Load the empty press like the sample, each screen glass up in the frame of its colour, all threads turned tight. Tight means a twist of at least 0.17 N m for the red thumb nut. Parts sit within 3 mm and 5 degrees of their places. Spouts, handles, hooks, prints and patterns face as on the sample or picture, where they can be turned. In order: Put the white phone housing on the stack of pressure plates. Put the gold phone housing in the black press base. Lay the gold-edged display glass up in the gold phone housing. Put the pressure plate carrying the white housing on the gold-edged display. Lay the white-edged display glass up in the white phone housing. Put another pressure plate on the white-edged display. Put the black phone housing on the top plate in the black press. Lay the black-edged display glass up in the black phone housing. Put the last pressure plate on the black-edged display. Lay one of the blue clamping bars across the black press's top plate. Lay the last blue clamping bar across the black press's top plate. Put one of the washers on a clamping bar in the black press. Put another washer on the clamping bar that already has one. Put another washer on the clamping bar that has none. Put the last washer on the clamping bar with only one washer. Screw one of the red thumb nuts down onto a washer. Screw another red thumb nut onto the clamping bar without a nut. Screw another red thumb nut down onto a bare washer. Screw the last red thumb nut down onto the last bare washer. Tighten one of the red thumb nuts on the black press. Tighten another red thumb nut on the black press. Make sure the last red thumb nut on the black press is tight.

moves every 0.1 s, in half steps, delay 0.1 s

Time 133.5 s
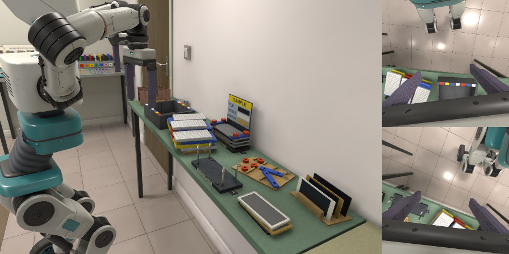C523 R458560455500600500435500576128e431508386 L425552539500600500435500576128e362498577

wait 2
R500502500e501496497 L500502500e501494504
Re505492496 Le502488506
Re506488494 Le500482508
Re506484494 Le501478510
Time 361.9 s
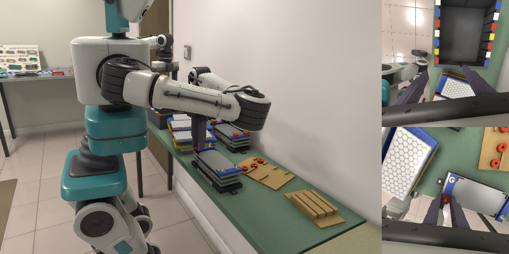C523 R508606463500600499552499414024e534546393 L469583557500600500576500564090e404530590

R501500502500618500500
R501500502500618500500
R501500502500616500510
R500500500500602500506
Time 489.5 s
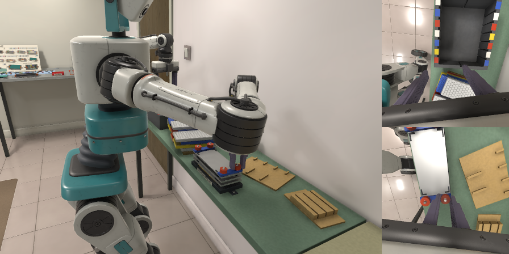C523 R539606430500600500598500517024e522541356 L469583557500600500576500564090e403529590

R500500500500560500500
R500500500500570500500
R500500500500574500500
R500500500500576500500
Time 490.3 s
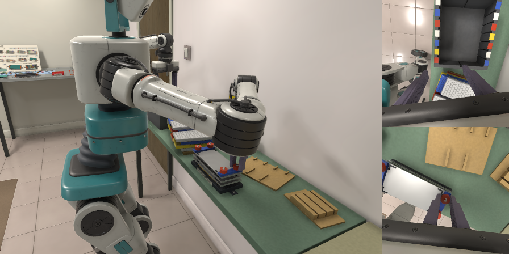C523 R539606430500600500567500425024e522542357 L469583557500600500576500564090e403529590

R500500500500536500500
R500500500500520500500
R500500500500510500500
hold
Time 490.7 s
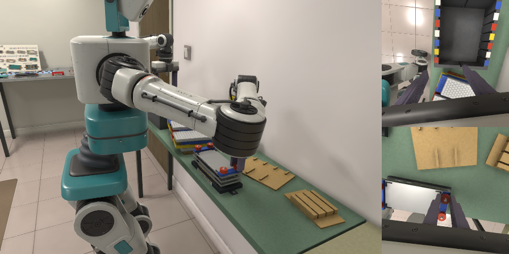C523 R539606430500600500548500412024e522542357 L469583557500600500576500564090e403529590

hold
R500500500500520500500
R500500500500542500500
R500500500500560500500
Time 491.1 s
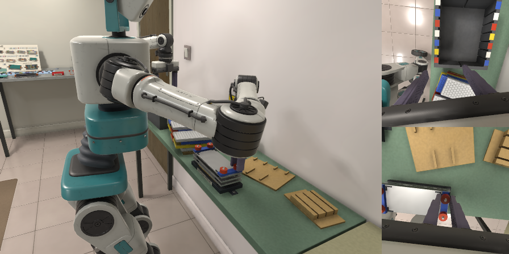C523 R539606430500600500538500407024e521543357 L469583557500600500576500564090e403529590

R500500500500572500500
R502500499499576498500e502494499
R502500499499576498500
R502500499500576500500
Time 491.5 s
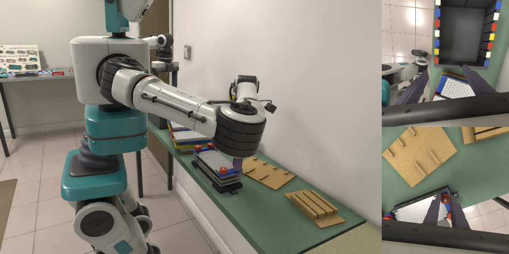C523 R539606430500600500486500401024e521543357 L469583557500600500576500564090e404530590

R502500499500574500500
R502500499499564498500
R500500500500554500500
R500500500500540500500
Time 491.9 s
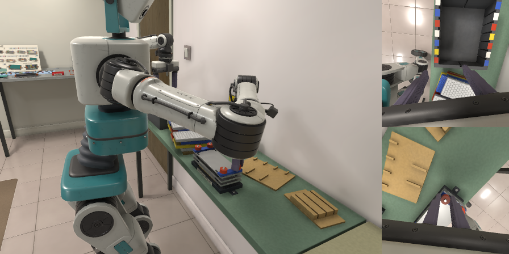C523 R539606430500600500442500419024e521543356 L469583557500600500576500565090e404530590

R500500500500526500500
hold
hold
hold
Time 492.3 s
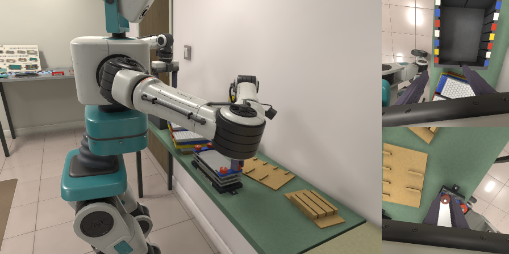C523 R539606430500600500431500427022e521544356 L469583557500600500576500564090e404530590

R500500500500540500500
R500500500500568500500
R502500499500560500490
R501500497500536500490
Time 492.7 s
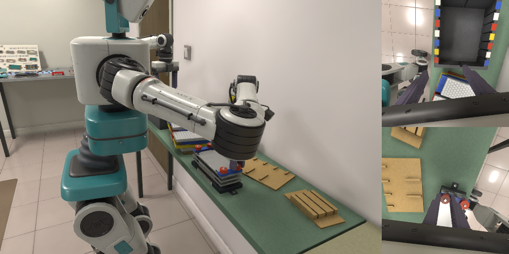C523 R539606430500600500415500447024e521544357 L469583557500600500576500564090e404530590

R499500498500520500490
R500500500
hold
hold
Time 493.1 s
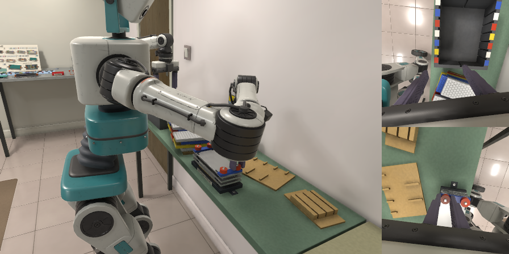C523 R539606430500600500411500455024e521544356 L469583557500600500576500564090e404530590

hold
hold
R500500500500506500510
R500500500500506500508
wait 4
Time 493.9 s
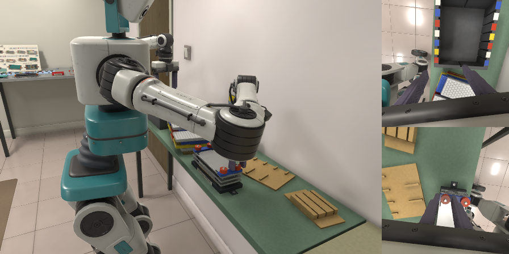C523 R539606430500600500410500457032e521544356 L469583557500600500576500564090e404530590

hold
hold
R500496500500478500500
R500490500500450500500
R500482500500420500500
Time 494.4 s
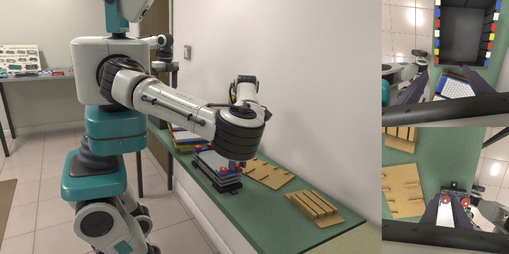C523 R539605430500600500412500452032e521544357 L469583557500600500576500564090e404530590

R498476501500398500500
R494478506500388500500e506484505
R490484514500386500500e509484510
R480490523500384500500
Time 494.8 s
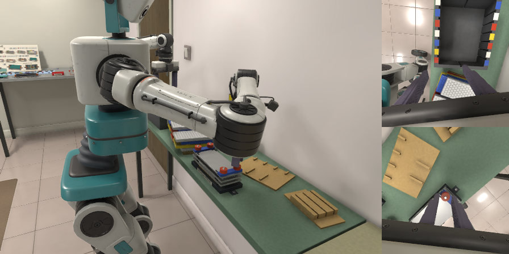C523 R539601430500600500464500407032e522542357 L469583557500600500576500564090e404530590

R470494532500384500500
R466496538500386500500
R466496538500386500500
R467498535500386500500
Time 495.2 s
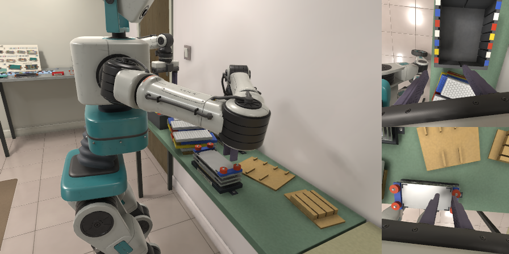C523 R533599437500600500548500412032e525541362 L469583557500600500576500564090e404530590

R467498535501386502500
R468498537501386502500
R468498537500386500500e518494536
R466500538500386500500
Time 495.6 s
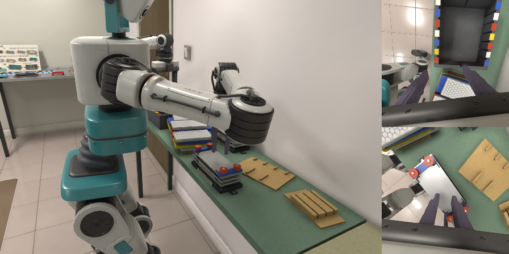C523 R525599444500600500598500479032e529542370 L469583557500600500576500564090e404530590

R466500538501386502500
R468502537501386502500
R468502537500386500500
R465502536502386499500
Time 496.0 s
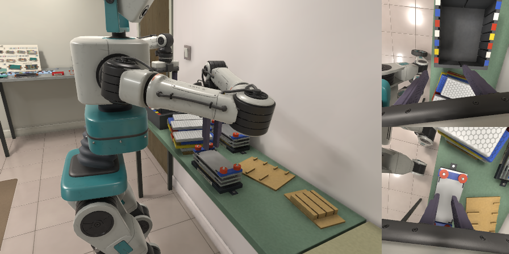C523 R518599452500600500579500561032e532542379 L469583557500600500576500564090e404530590

R467502535501386502500
R469502535501386502500
R471502534500388500500
R481508520502386499500
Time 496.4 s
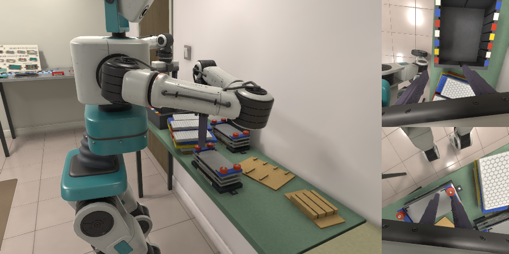C523 R511599460500600500505500600032e535542390 L469583557500600500576500564090e404530590

R492512509500386500500
R498514501501386502500
R500516500501386502500
R500516500500386500500
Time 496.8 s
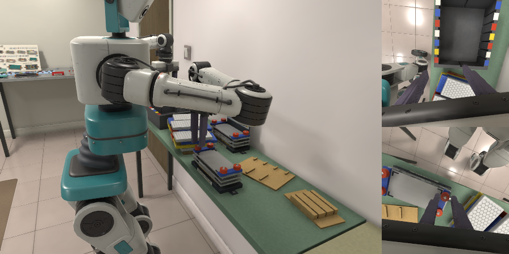C523 R508602463500600500428500570032e535542393 L469583557500600500576500564090e404530590

R500514500500390500500
R500512500500410500500
R500508500502434499485
R500504500502464499500
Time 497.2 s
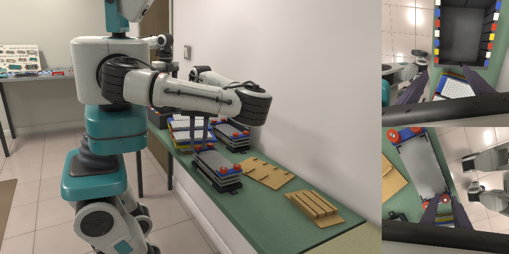C523 R508605463500600500400500499032e535542393 L469583557500600500576500564090e404530590

hold
hold
hold
hold
R500500500500530500500
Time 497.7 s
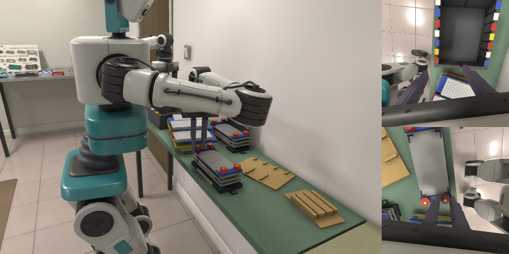C523 R508605463500600500401500483024e535542392 L469583557500600500576500564090e404530590

R500500500498562501490e501496504
R500500500498586501500
R500500500500598500500
R500500500500592500500
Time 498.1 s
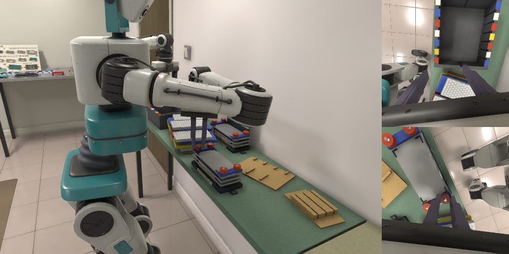C523 R508605463500600500402500522024e535542393 L469583557500600500576500564090e404530590

R500500500498578501500
R500500500500566500500
R500500500500560500500
R500500500500564500500
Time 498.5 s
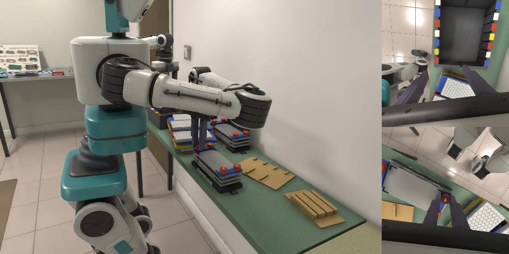C523 R508605463500600500432500574024e535544393 L469583557500600500576500564090e404530590

R500500500500572500500
R498500501500578500500
R498500501500580500500
R498500501500580500500
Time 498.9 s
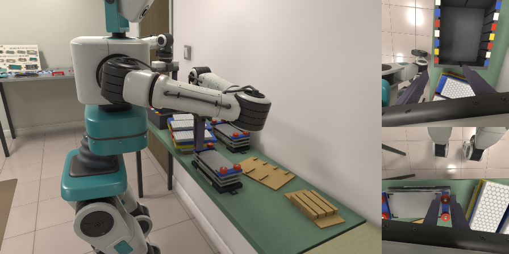C523 R508605463500600500478500598024e534545393 L469583557500600500576500564090e404530590

R498500501500578500500
R498500501500568500500
R498500501500558500500
R498500501500542500500
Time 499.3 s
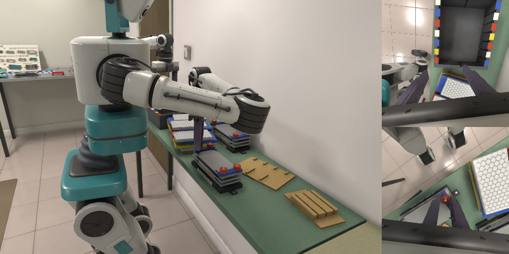C523 R508605463500600500531500595024e534547393 L469583557500600500576500564090e404530590

R498500501500526500500
hold
hold
R498500501500538500500
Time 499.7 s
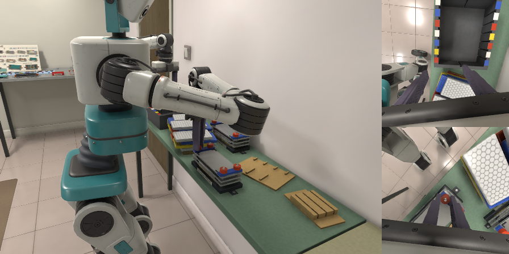C523 R508605463500600500548500588024e534548393 L469583557500600500576500564090e404530590

R498500501500568500500
R498500501500558500500
R500500500500534500500
R502500499
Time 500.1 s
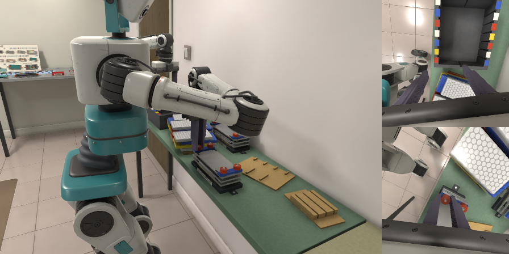C523 R508605463500600500572500569024e534549393 L469583557500600500576500564090e404530590

hold
R502500499500506500500
hold
R501500497500512500500
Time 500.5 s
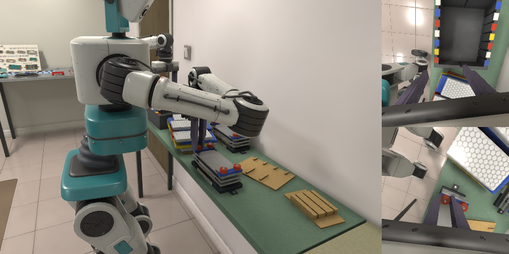C523 R508605463500600500575500566023e534549393 L469583557500600500576500564090e404530590

R501500497500538500500
R501500497500562500500
R500500500500554500500
R500500500500532500500
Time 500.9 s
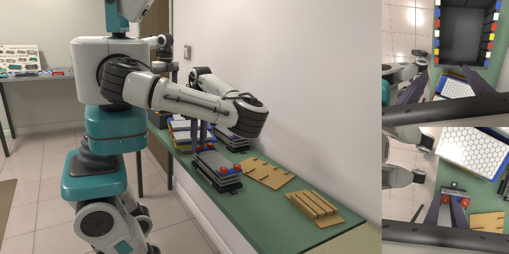C523 R508605463500600500590500543023e534550393 L469583557500600500576500564090e404530590

hold
hold
R500500500500478500500
R500500500500446500500
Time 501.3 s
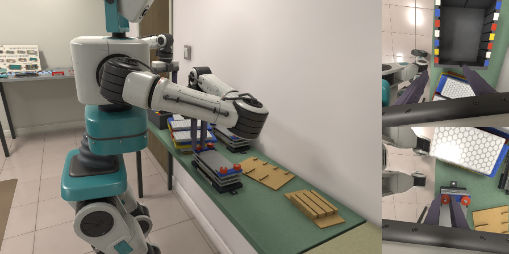C523 R508605463500600500593500538022e533550393 L469583557500600500576500564090e404530590

R500500500500412500500
R500500500500394500500
R500500500500388500500
R500500500500388500500
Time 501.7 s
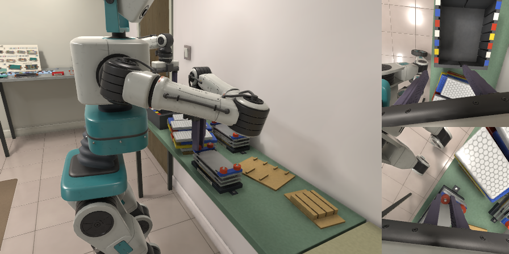C523 R508605463500600500553500585022e534548393 L469583557500600500576500564090e404530590

R500500500500390500500
R500500500500390500500
R500500500500390500500
R500500500500392500500
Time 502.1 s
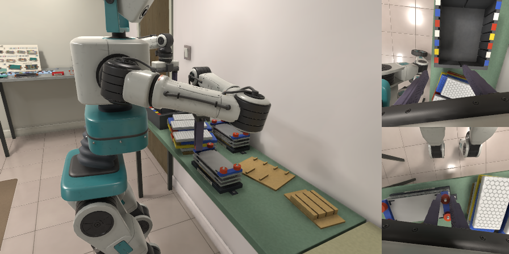C523 R508605463500600500473500596022e534546393 L469583557500600500576500564090e404530590

R500500500500392500500
R500500500500392500500
R500500500500392500500
R500500500500396500510
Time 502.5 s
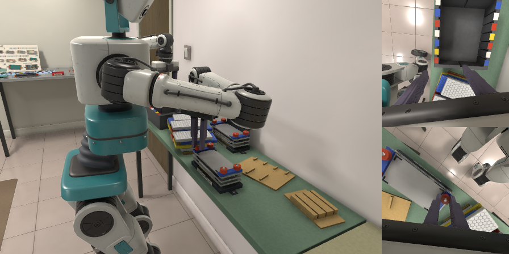C523 R508605463500600500412500547022e535544393 L469583557500600500576500564090e404530590

R500500500500408500508
R500500500500426500500
R500500500500462500500
R500500500500500500500
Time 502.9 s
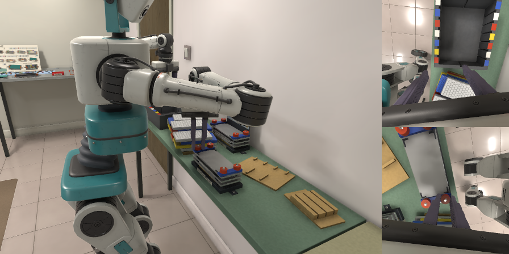C523 R508605463500600500401500488030e535542393 L469583557500600500576500564090e404530590

R500500500500538500500
R500500500500566500500
R500500500500590500500
R498500501500606500500
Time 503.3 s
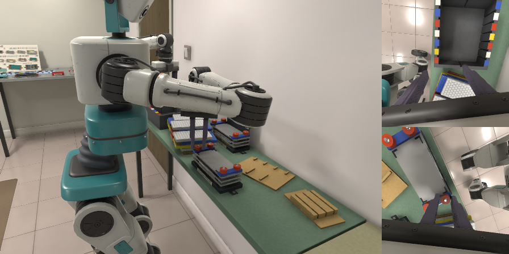C523 R508605463500600500402500522030e535543393 L469583557500600500576500564090e404530590

R498500501500614500500
R500500500500616500500
R502500499500616500500
R501500502500614500500
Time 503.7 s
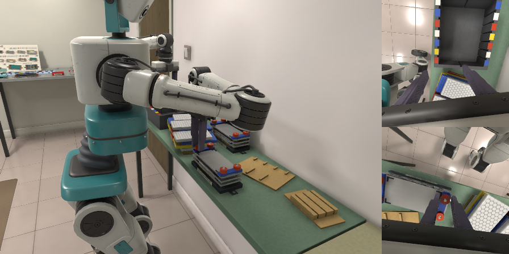C523 R508605463500600500452500588030e535545393 L469583557500600500576500564090e404530590

R501500502500614500500
R500500500500616500500
R500500500500616500500e499506498
R500500500500614500500
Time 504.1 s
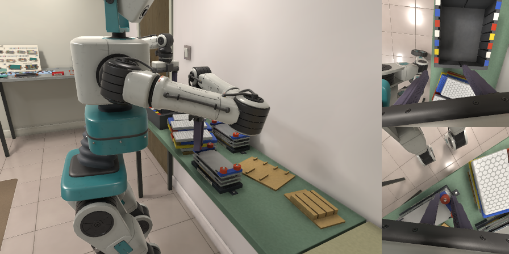C523 R508605463500600500536500593030e534548393 L469583557500600500576500564090e404530590

R500500500500614500500
R500500500500616500500
R500502500500616500500
R500500500500616500500e503488497
